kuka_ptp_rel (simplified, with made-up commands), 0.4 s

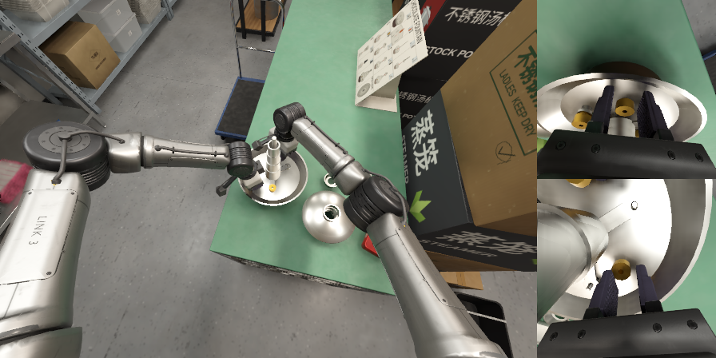R joints 62 2 -63 49 64 -90 -94, 620 -8 87, -13 14 -98, 72 69 0, 27. L joints 85 25 -117 96 79 -52 16, 515 71 78, 10 -16 -98, 87 50 0, 34. Torso joints 468. Base. Camera 221 4 716, 43 3 -90, 6 -100 0

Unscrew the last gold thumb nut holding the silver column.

R: PTP_REL {A1 0.25, A2 0.25, A3 0.18, A4 0.71, A5 0.13, A6 -0.58, A7 0.37}
R: GRIP(33.0)
L: PTP_REL {A1 0.75, A2 0.34, A3 0.41, A4 0.72, A5 0.54, A6 -0.68, A7 -0.02}
